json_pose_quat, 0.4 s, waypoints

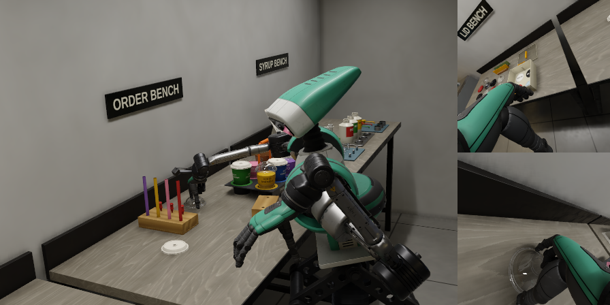R 561 -473 12, 0 0 -100, 41 -91 0, 62, tips 15 -5 124, 15 100 125, 6 44 71, -10 40 64, -21 39 58. L 195 522 261, 0 0 -100, -100 0 0, 96, tips 15 12 123, 21 -106 124, 4 -106 125, -13 -107 122, -28 -104 102. Base. Camera 133 1493 751, 13 -96 -26, -99 -12 -5
{"right": {"position": [0.561, -0.473, 0.012], "rotation": [0.001, -0.977, -0.212, 0.000], "gripper": 0.062, "thumb": [0.015, -0.005, 0.124], "index": [0.015, 0.100, 0.125], "middle": [0.006, 0.044, 0.071], "ring": [-0.010, 0.040, 0.064], "little": [-0.021, 0.039, 0.058]}, "left": {"position": [0.195, 0.522, 0.261], "rotation": [0.001, 0.707, -0.707, 0.001], "gripper": 0.096, "thumb": [0.015, 0.012, 0.123], "index": [0.021, -0.106, 0.124], "middle": [0.004, -0.106, 0.125], "ring": [-0.013, -0.107, 0.122], "little": [-0.028, -0.104, 0.102]}, "base": [0.000, 0.000, 0.000]}

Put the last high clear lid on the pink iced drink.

{"right": {"position": [0.560, -0.474, 0.019], "rotation": [0.001, -0.977, -0.212, 0.001], "gripper": 0.045, "thumb": [0.015, 0.001, 0.125], "index": [0.015, 0.093, 0.126], "middle": [0.006, 0.044, 0.069], "ring": [-0.010, 0.041, 0.061], "little": [-0.021, 0.040, 0.056]}, "left": {"position": [0.195, 0.521, 0.261]}}
